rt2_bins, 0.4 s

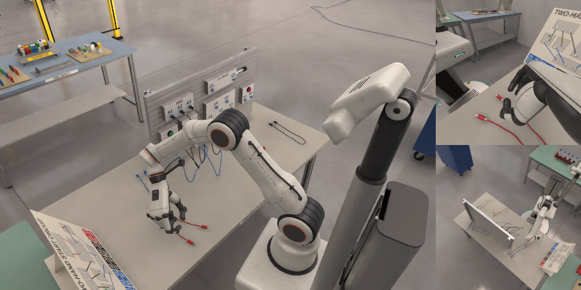R 477 73 85, -46 -20 -87, -30 95 -6, 10, tips 24 44 154, 25 89 157, 9 62 105, -14 57 94, -30 56 85. Base. Camera -31 654 1093, 40 -67 -63, -85 -52 1

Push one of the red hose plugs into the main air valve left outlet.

0 127 133 103 137 141 75 235 128 128 128 128 128 128 128 128 128 128 128 128 128 128 128 128 128 128
